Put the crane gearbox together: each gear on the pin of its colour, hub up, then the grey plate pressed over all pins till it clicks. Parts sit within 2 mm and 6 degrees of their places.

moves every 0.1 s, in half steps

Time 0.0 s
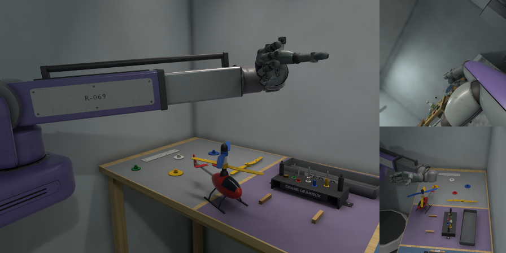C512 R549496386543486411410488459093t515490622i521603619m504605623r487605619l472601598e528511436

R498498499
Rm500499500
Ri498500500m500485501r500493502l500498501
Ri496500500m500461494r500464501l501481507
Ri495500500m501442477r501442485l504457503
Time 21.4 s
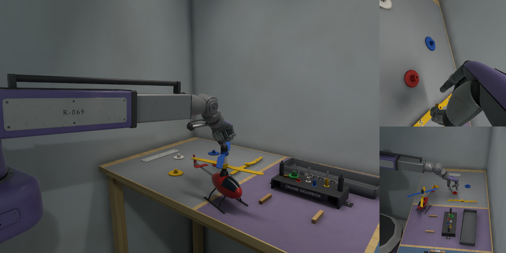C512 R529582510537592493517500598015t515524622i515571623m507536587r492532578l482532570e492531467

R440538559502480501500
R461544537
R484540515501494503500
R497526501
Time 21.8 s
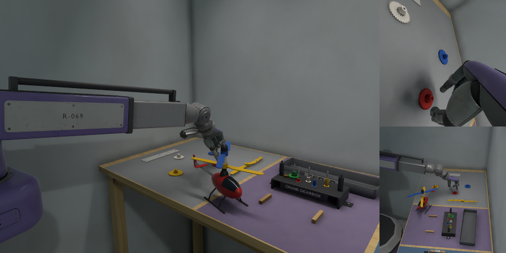C512 R523590517537593496510500600015t515524622i515571623m507536587r492532578l482532570e487538473

hold
hold
hold
R501508498t500504500i500495500
R499518497t500505500i500493499
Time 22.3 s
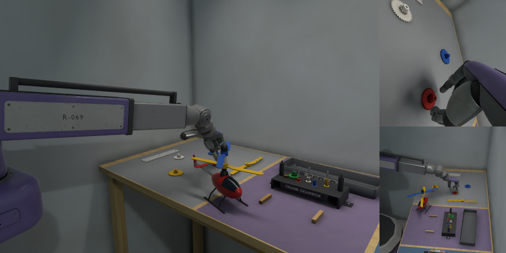C512 R523592517537593496510500600012t515526622i515569623m507536587r492532578l482532570e487540473

R499520497t500505500
R499514497t500505500i500496500
R501508498t500504500i500500501
Rt500504500
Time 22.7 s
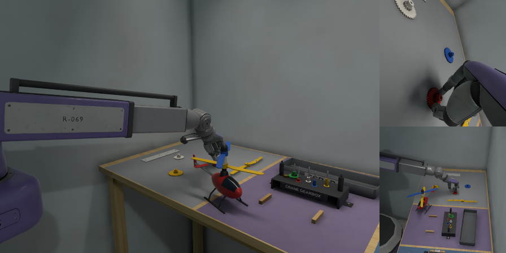C512 R523595517537593496510500600004t515531622i515565623m507536587r492532578l482532570e487543473

Rt500505500i500498500
Rt500505500i501495499
Rt500504500
Rt500504500
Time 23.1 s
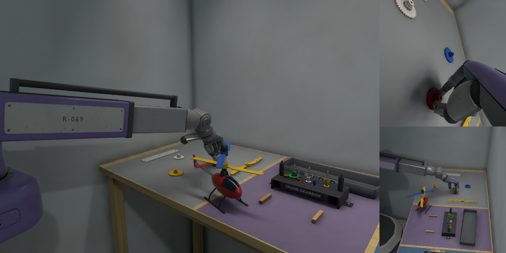C512 R523595517537593496510500600000t515536622i516561622m507536587r492532578l482532570e488543473

Rt500500499i499505501
Rt500504498i499503500m500500499r500499499l501500500
Rt501507497i500498500m500498496r500499496l501499496
Ri501495499l502499496
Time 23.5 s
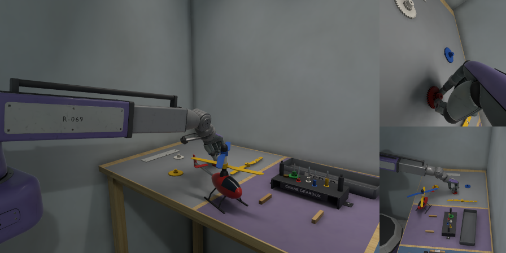C512 R523595517537593496510500600000t515539621i516563622m507536585r492531576l482532568e488543473

Rm500498496r500499496l502499496
Rm500498496r500499496l501499496
Rm500498496r500499496l501499496
R501486496i500497500m500498496r500499496l501499496
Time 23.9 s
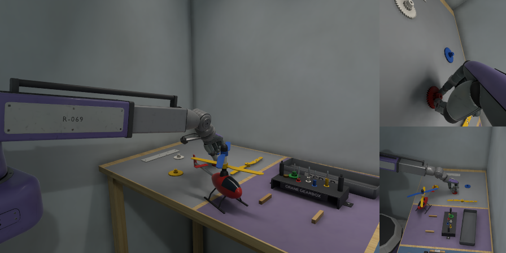C512 R523595517537593496510500600000t515539621i516563622m507534581r492530572l483530563e488543473

R502464494500502500500m500499496r500499496l501500497
R513446483500510500500m500499496r500499496
R531440463500520500500t500506499i501495499m500499496r500499496l500501499
R551444442501530498500t500507499i501494499m500499496r500500496l500501499
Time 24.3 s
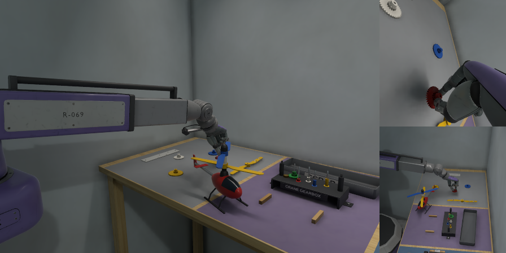C512 R527585512536593493519500598000t515540621i516562622m507533577r492529568l483531560e489535471

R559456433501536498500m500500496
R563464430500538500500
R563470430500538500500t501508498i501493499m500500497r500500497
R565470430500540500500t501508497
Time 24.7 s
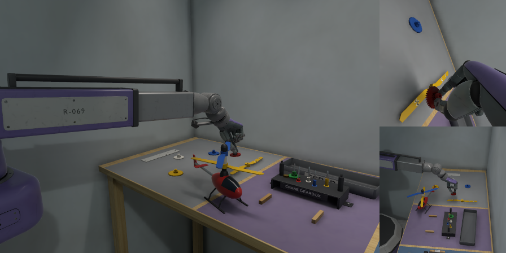C512 R540578498533593484543500590000t515540622i516562622m507533573r492529566l483531559e494529463

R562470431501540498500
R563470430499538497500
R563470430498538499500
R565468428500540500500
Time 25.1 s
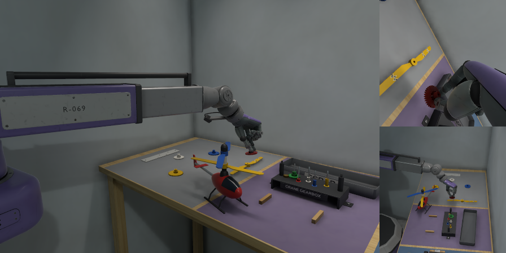C512 R552573484528593476566500575000t516544620i517558622m507533572r492529566l483531559e501524458

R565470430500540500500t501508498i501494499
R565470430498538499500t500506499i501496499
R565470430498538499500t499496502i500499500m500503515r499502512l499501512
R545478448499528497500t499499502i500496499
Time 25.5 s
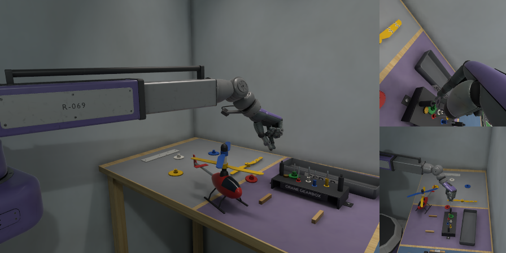C512 R565567470520593470583500555000t516543622i517557621m506534577r492530572l482531564e511519453

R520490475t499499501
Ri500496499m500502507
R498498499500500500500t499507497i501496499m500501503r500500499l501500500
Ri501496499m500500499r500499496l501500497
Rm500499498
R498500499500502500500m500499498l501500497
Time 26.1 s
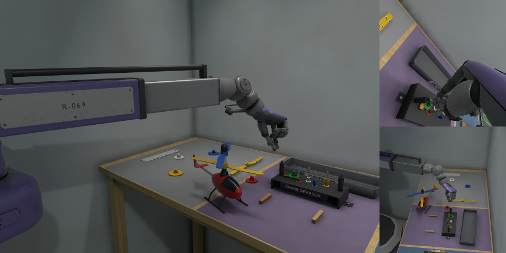C512 R566566469520593469585499553000t517542622i517554620m506535582r492530575l482532567e513518453

R490506503500508500500t498500499i499501500m500499500l501500500
R483514506500516500500t498490500i498510502m500500502r500500502l500500502
R472524513500524500500t498483500i498516503m500501505r500501503l500500504
R466532517500532500500t499484500i499515502l500501502
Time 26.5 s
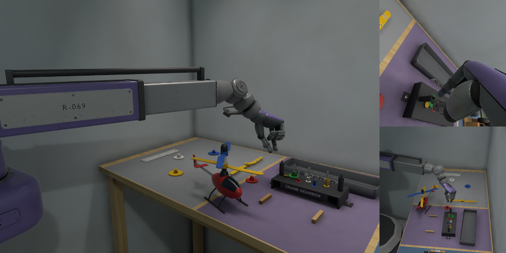C512 R563569470517593467590499544000t515534622i516562622m506535584r492530577l482531568e511521456

R461536519500536500500i499509501l500501502
R461538519498536499500
R461538518497536501500
R461538518499536502500
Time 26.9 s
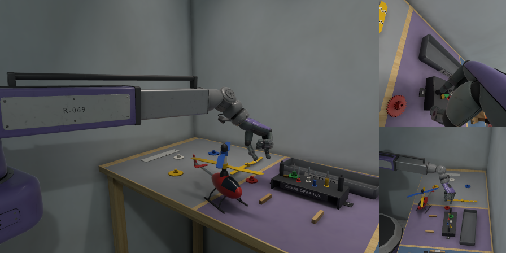C512 R555577474508593463598499521014t515524622i515571623m506536586r492531578l482532570e505528467

R464546516499534502500
R469556514500530500500
R479554509500520500500
R490544503
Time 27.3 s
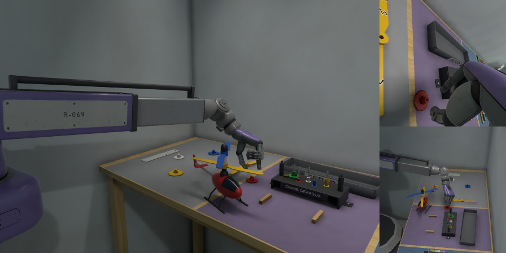C512 R549588476501593463600499501014t515524622i515571623m506536587r492531578l482532570e502537475

R498524499
hold
hold
hold
R499506497t500505500i501493499
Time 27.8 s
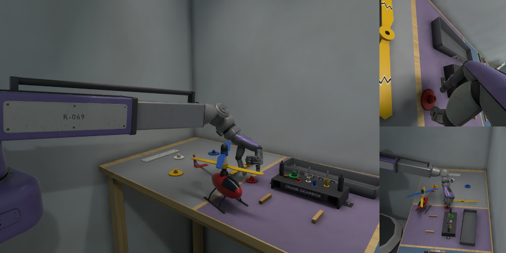C512 R549591477500593463600500500014t515524622i515571623m506536587r492531578l482532570e502540475

R500516496t500506500i501491499
R500518496t500506500i501494499
R499512497t500505500i500499500
R498506499t500505500
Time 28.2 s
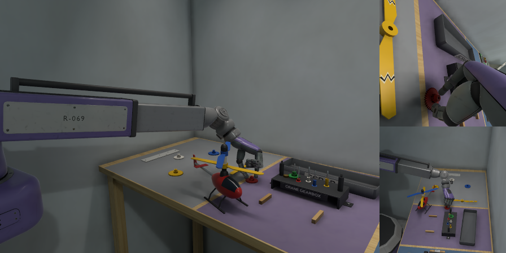C512 R549594476500593462600500500004t515531622i516563622m506536587r492531578l482532570e502542475

R498504499t500505500
Rt500505500i500499500
Rt500504500i500498500
Rt499505500i500497500
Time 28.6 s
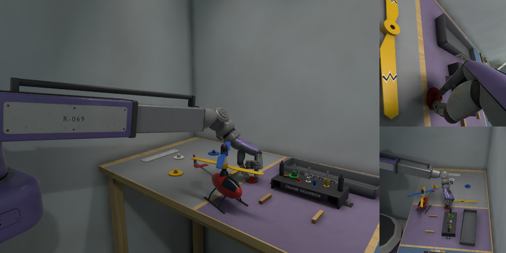C512 R548595476500593463600500500000t515536622i516564622m506536587r492531578l482532570e502543475

Rt499504500i500496499
Rt500505500i501495499
Rt500503499i500498500
Rt501508496i501494499m500499497r500499497l501500498
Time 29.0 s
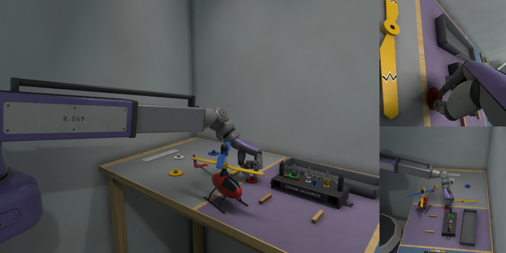C512 R548595476500593463600500500000t515538623i516562622m506536587r492531578l482532570e502543475

Ri501493499m500498496r500499496l502499496
Rt501508496i501492498m500498496r500499496
Rt501508497m500498496r500499496l501499496
Rm501498496r500499496l501499496
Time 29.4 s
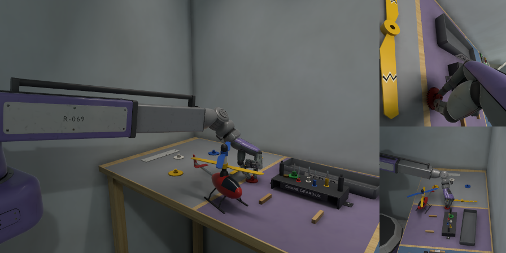C512 R548595476500593463600500500000t515539622i516561622m506535583r492530574l483531565e502543475

R499486497m501498496r500499496
R501466498m500499496r500499496l501500497
R504440495m500499496r500499496l501500497
R511416489500498500500m500499496r500499496
